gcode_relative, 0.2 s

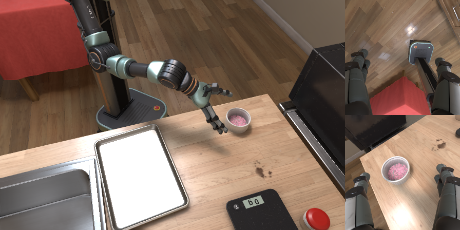R 729 -314 99, 74 26 -62, 22 -96 -15, 126, tips 0 -75 146, 12 74 147, -12 74 147. L 411 362 302, 0 0 -100, 0 -100 0, 126, tips 0 75 145, 12 -74 147, -12 -74 147. Camera 836 -880 763, -30 55 -78, 88 48 -1

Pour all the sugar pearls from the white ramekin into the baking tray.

T1 G91 G1 X3.3 Y10.8 Z-6.4 A-3.4 B-1.0 C2.9 S126.1
T2 G91 G1 X-0.1 Y0.3 Z-0.1
